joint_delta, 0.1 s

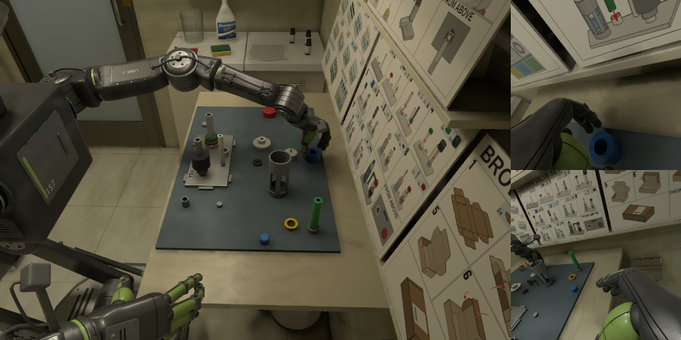R joints 74 98 -68 119 -48 41 -154, 402 -280 180, -1 82 -57, 100 1 -1, 96, tips 15 -12 123, 21 106 124, 4 106 125, -13 107 122, -28 104 102. L joints 100 13 -120 40 82 -65 72, 717 235 48, 0 1 -100, -78 -63 0, 55, tips 15 -12 125, 24 -82 126, 6 -82 125, -10 -40 66, -22 -39 59. Torso joints 343. Base. Camera 563 -555 674, -2 74 -67, 100 2 0

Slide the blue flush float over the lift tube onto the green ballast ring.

Rt500500500 L491499500500494506507492t500497500i500505500m500504500r500500500l501500500
